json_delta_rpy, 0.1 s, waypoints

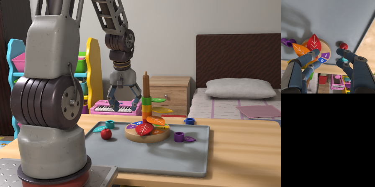R 740 -56 154, 23 3 -97, -17 99 -1, 43, tips 18 -30 147, 18 30 147, -18 30 146, -18 -30 147. Base. Camera -424 -379 504, 94 21 -25, 21 -98 -3

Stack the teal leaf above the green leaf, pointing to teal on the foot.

{"arm": {"position": {"x": 32.0, "y": 53.8, "z": -31.6}, "rotation": {"roll": -0.4, "pitch": 5.5, "yaw": -12.0}, "thumb": {"thumb_x": 0.0, "thumb_y": 0.2, "thumb_z": 0.0}, "index": {"index_x": 0.0, "index_y": 0.4, "index_z": 0.1}, "middle": {"middle_x": 0.0, "middle_y": 0.2, "middle_z": 0.0}, "ring": {"ring_x": 0.0, "ring_y": -0.2, "ring_z": 0.0}}, "base": {"forward": -0.3, "left": 0.0, "turn_left": 0.0}}
